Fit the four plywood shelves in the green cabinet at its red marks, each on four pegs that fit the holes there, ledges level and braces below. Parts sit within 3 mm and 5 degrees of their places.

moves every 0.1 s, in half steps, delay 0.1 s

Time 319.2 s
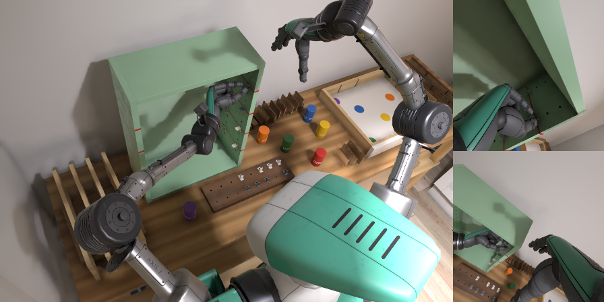C554 R552642424500600500453501588096t515488623i521606624m504606625r487607622l472604602e629648390 L528682439585494553553495415001t515466625i516442626m507456568r491458561l479460555e464660322

hold
L504498501499498502500
L508498503498496503500
L509498504498496503500
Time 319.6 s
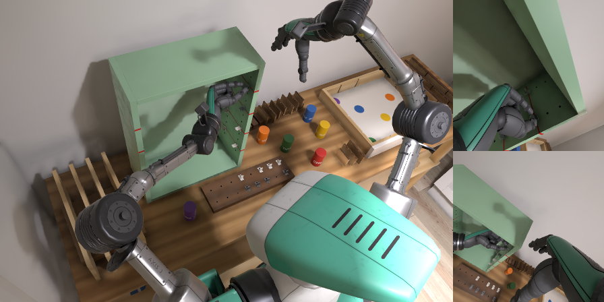C554 R552642424500600500453501588096t515488623i521606624m504606625r487607622l472604602e629648390 L529682439584495554553495416001t515466625i516442626m507456568r491458561l479460555e465659322

L508500503
hold
L502500501
hold
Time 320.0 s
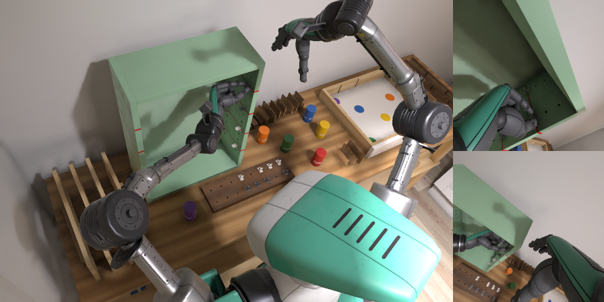C554 R552642424500600500453501588096t515488623i521606624m504606625r487607622l472604602e629648390 L530682440584496555555495416001t515466625i516442626m507456568r491458561l479460555e467656323

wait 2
Rm500499500
Ri498500500m500485500r500492501l500499501
Ri496500500m500453485r500462496l502480507
Ri495500500m501445465r502437471l505448498
